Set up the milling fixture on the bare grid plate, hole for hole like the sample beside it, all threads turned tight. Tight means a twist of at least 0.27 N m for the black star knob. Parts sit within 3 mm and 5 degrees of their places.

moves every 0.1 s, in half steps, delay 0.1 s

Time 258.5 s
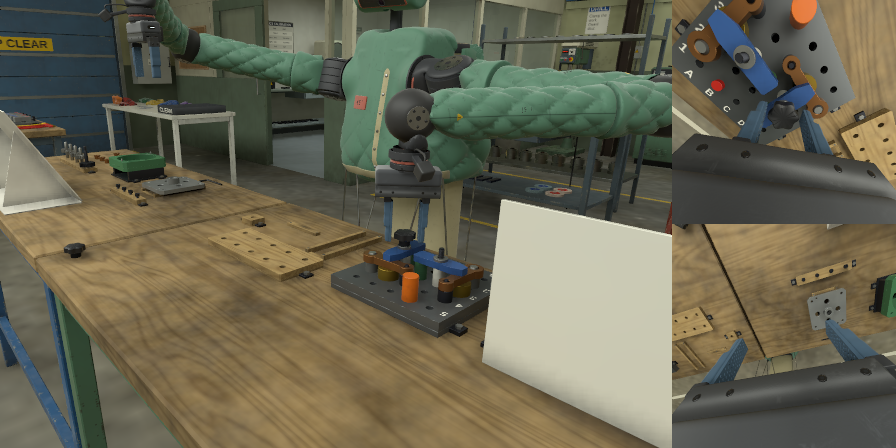C518 R376507582500600500436500577110e370483705 L528574457500600500401500489047e653514484

L501496502500390500500
L501496502500396500500
L501496502500412500500
L499496504500436500500
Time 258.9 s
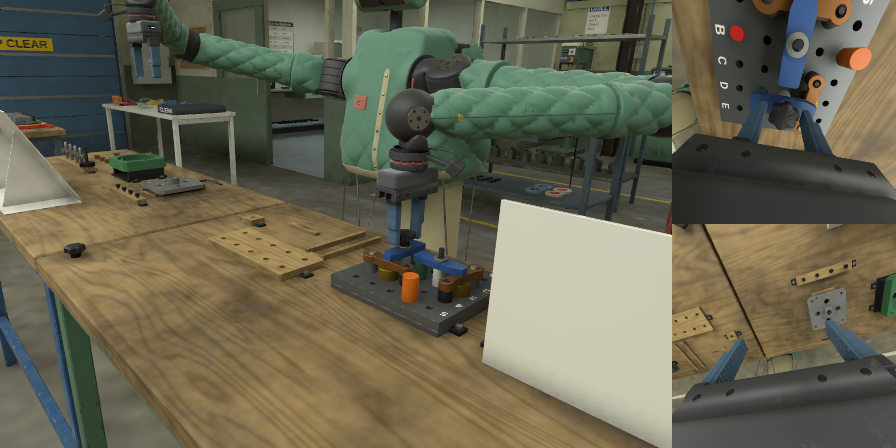C518 R376507582500600500436500577110e370483705 L529573457500600500436500424047e653514484

L499498504500464500500
hold
L501496502
hold
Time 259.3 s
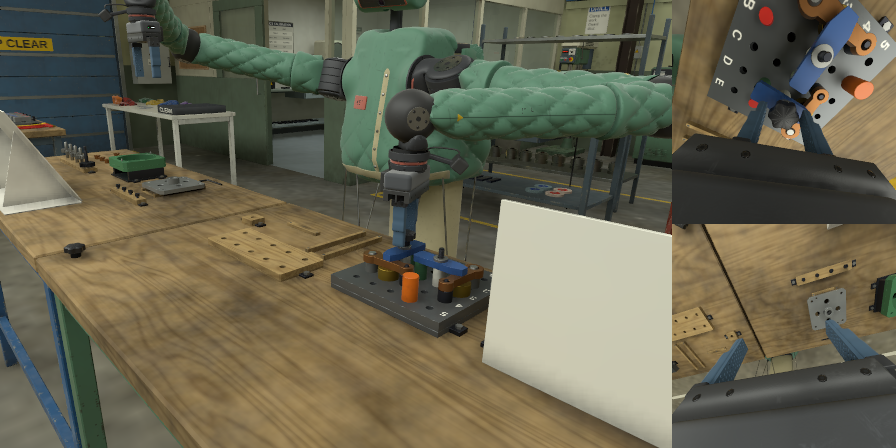C518 R376507582500600500436500577110e370483705 L528574457500600501454501411047e652515484

hold
hold
L501496502498522499460
L501496502498548499460
L501496502500578500460
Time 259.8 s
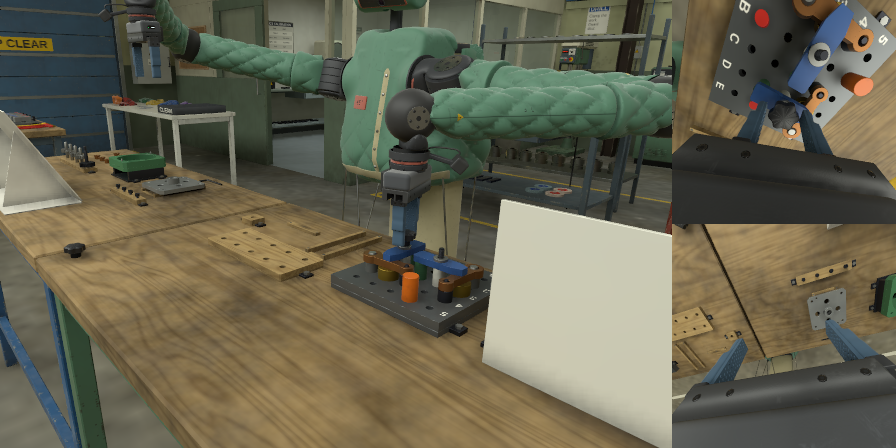C518 R376507582500600500436500577110e370483705 L529573457500600500441500420043e653515484

L499498502500598500460
L499498502500610500490
L499498502500612500490e488504490
L499498502500612500490
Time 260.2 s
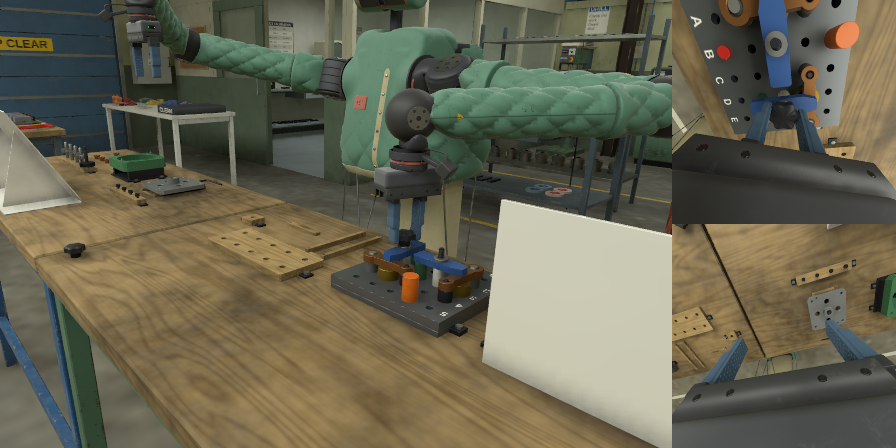C518 R376507582500600500436500577110e370483705 L529574457500600500402500479035e653514484

L499498502500612500500
L501498502500614500500
L501498502500614500500
L499498502500612500500
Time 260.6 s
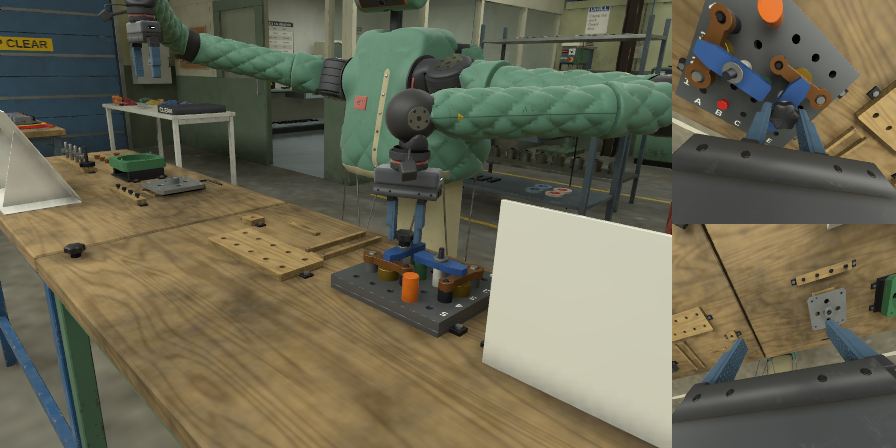C518 R376507582500600500436500577110e370483705 L528574457500600500417500556035e653514484

L499498502500612500500
L499498502500614500500
L499498502500614500500
L499498502500610500500
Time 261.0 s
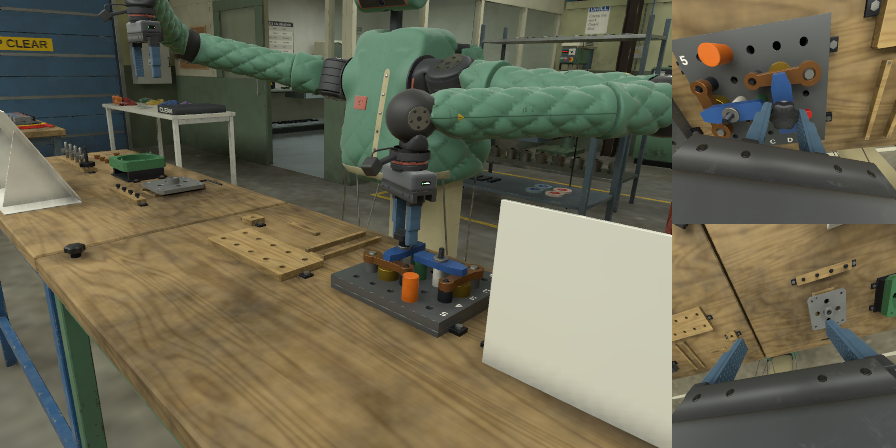C518 R376507582500600500436500577110e370483705 L528574457500600500482500598035e653515484

L499498502500610500500
L501498502500614500500
L501498502500614500500e488502490
L501498502500612500500
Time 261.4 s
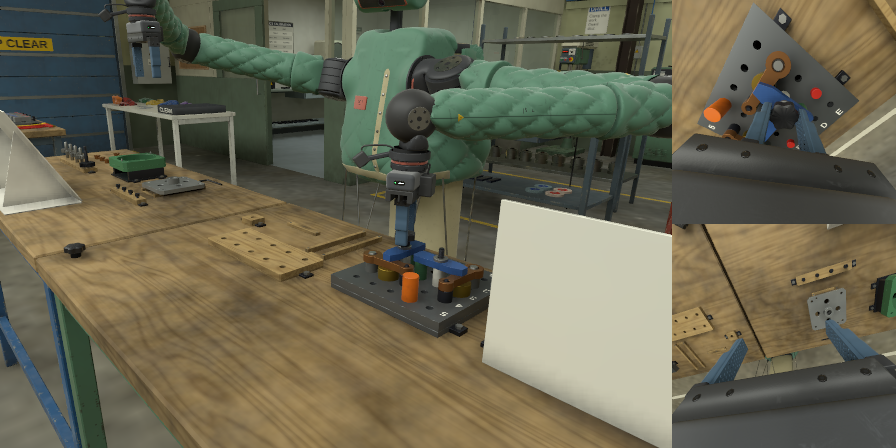C518 R376507582500600500436500577110e370483705 L528574457500600500557500582035e653514484

L499498502500612500500
L499498502500612500500
L499498502500606500500
L499498502500584500500
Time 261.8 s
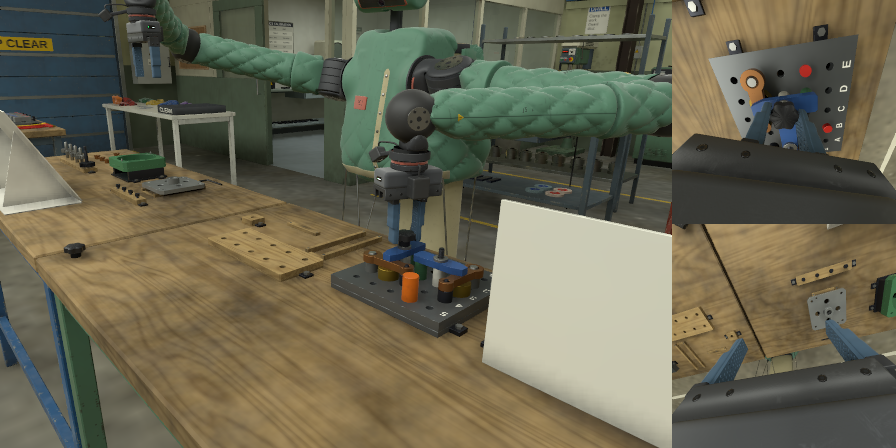C518 R376507582500600500436500577110e370483705 L528574457500600500598500519035e653514484

L499498502500558500500
L499496502500478500500
hold
hold
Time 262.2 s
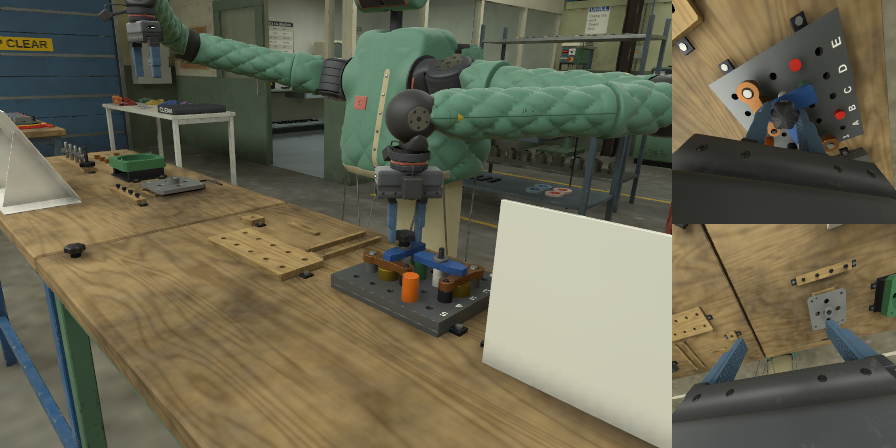C518 R376507582500600500436500577110e370483705 L528574457500600500599500514035e653514484

hold
hold
L499496502500506500500
L499496502500514500500
L499496502500516500500
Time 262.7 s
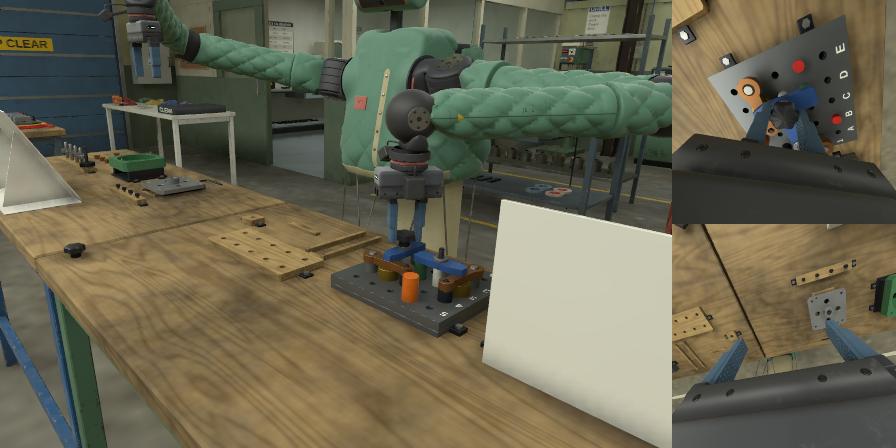C518 R376507582500600500436500577110e370483705 L528574457500600500599500511035e653514484

L499496502500512500500
hold
hold
L501496502500500500500
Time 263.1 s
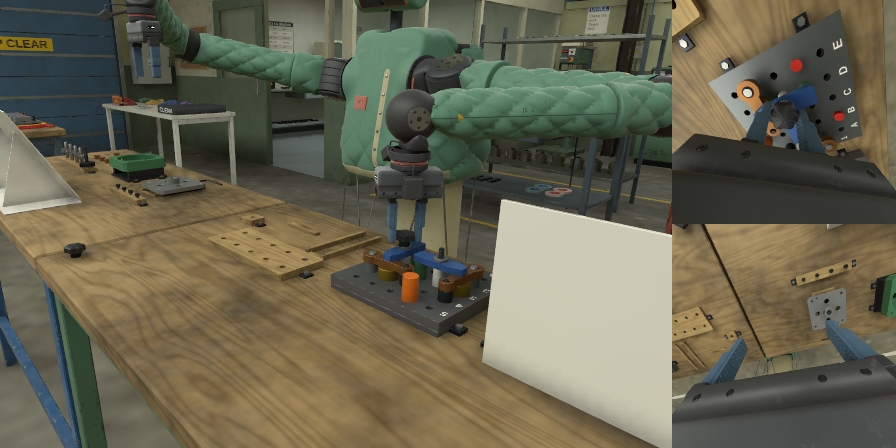C518 R376507582500600500436500577110e370483705 L528574457500600500600500507035e653514484

hold
hold
hold
L499496502500500500512
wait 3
L501496504
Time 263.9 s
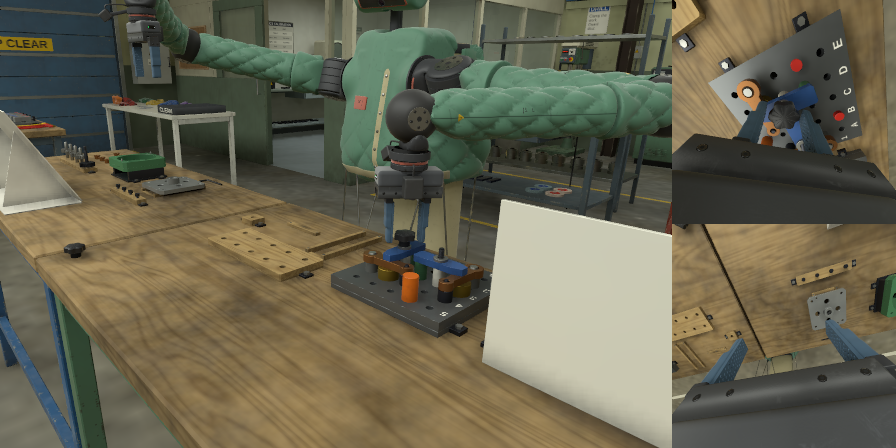C518 R376507582500600500436500577110e370483705 L528574457500600501600500507047e652514484

L501484504498502499500
L501470504
L499448504
L497432503500500500504
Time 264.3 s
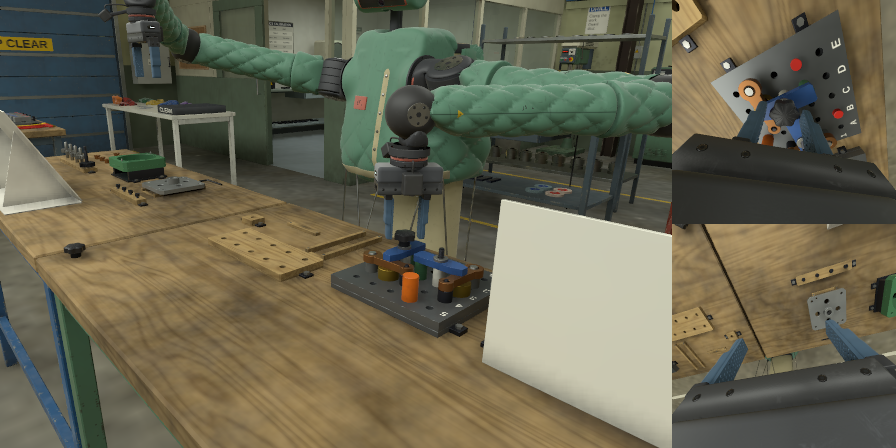C518 R376507582500600500436500577110e370483705 L528570458500600500600500506047e653514484

L475434508500492500500
L451450513500482500500
L420478519500472500500
L398494524500466500500
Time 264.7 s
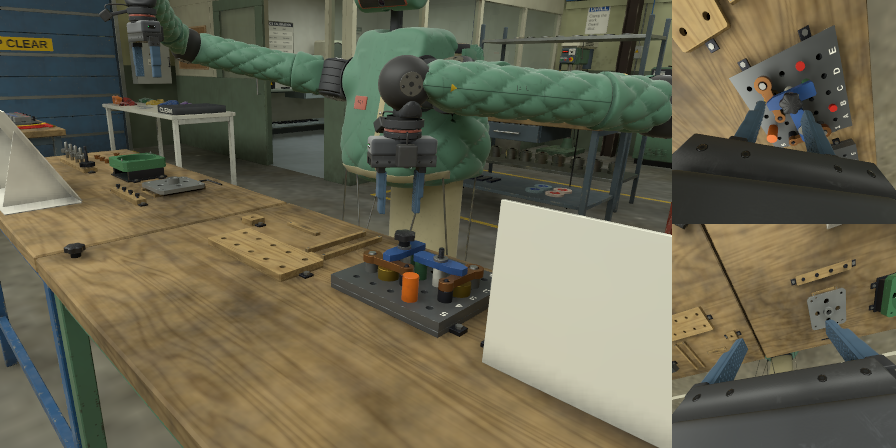C518 R376507582500600500436500577110e370483705 L522559459500600500599500514051e643517479

L389506525500462500500
L384508528500460500500e371544456
L386506529500460500500
L389506527498460499500
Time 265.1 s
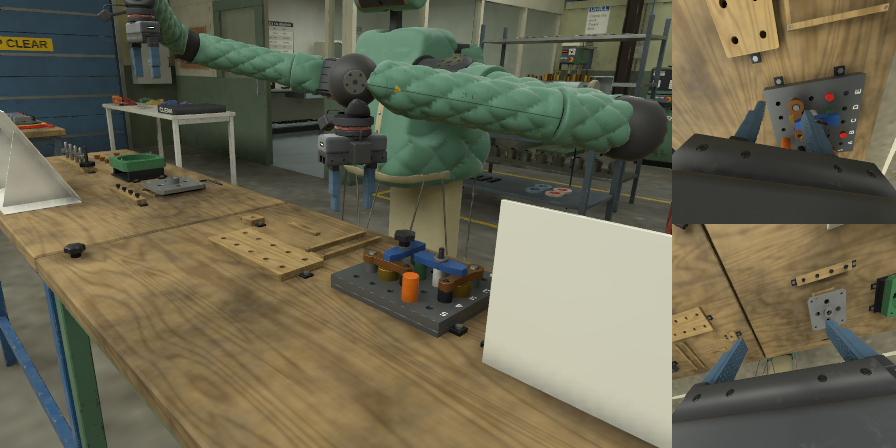C518 R376508582500600500436500577110e370483705 L499561463500600500591500540051e621526470

L386508529498460499500
L386508529499460502500
L384508528499460502500
L385508526500460500500
